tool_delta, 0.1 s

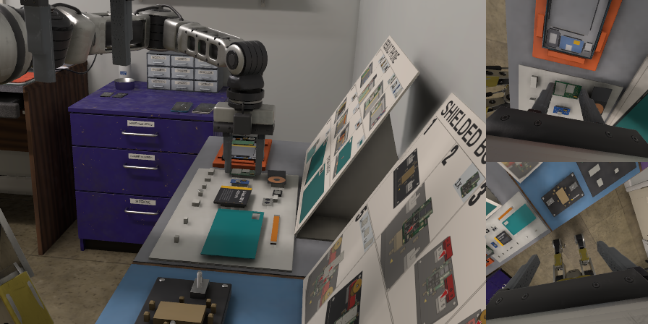R -166 109 617, 0 100 0, -45 0 -89, 110. L 13 375 1033, 1 100 0, 99 -1 -12, 48. Base. Camera 394, 1 33 94, 100 -3 0

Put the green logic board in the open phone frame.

L503500489500500500490
